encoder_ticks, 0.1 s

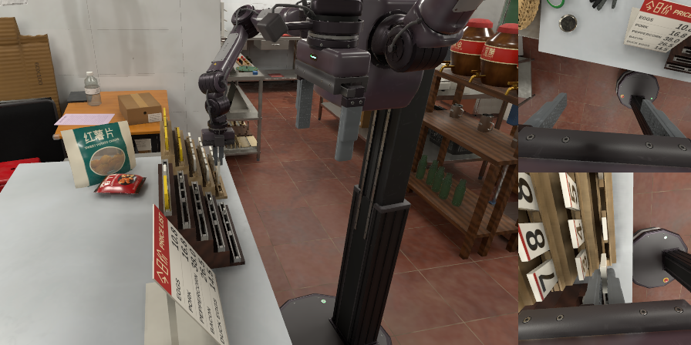R joints 82 67 -122 108 -53 -14 43, 362 -323 140, 0 0 -100, -99 11 0, 7. L joints -3 138 0 101 -74 47 109, 405 452 547, 0 0 -100, 0 -100 0, 110. Torso joints 935. Base. Camera 664 895 743, -31 -83 -46, -94 34 3
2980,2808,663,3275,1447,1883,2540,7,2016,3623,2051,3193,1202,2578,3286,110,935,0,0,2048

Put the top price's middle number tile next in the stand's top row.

3025,2774,709,3288,1358,1916,2602,0,2012,3624,2052,3191,1202,2579,3286,110,934,0,0,2048
